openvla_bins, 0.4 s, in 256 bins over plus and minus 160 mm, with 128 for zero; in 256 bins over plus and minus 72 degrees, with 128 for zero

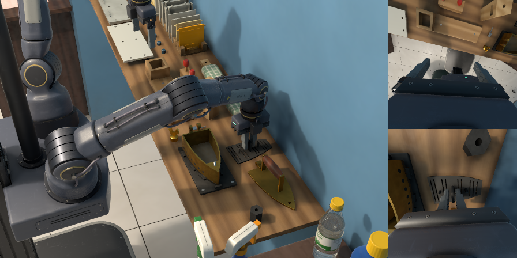R 174 47 1712, 1 75 66, 91 -28 31, 15. L -161 -301 1731, 1 75 66, 48 57 -66, 110. Base. Camera 2018, -1 -75 -66

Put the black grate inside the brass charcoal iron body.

128 125 125 128 128 128 0 128 128 128 128 128 128 255 128 128 128
